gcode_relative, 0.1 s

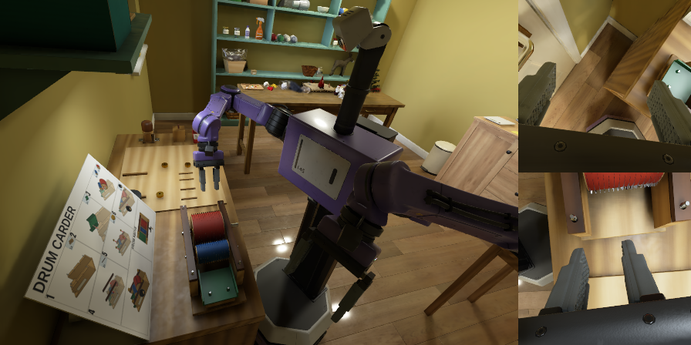R 393 -225 132, 18 40 -90, 95 -31 5, 35. L 489 269 295, 50 1 -87, 3 -100 0, 94. Base. Camera 754 355 698, -58 -57 -58, -76 64 13

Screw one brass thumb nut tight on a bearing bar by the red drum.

T1 G91 G1 X3.6 Y-15.1 Z-1.9 A-3.7 B-1.3 C0.4 S39.2
